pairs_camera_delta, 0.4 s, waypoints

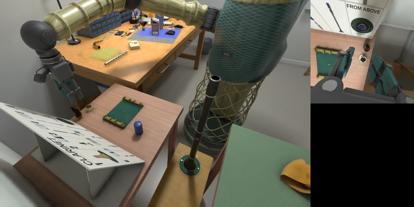R -343 -37 603, 4 72 69, -81 -39 45, 50. Base. Camera 1369, -4 -72 -69

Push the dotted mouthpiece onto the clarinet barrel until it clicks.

position x=-13 y=+10 z=+11 rotation rx=+0.2 ry=-0.2 rz=+0.3 | base forward=+0 left=+0 turn_left=+0.0
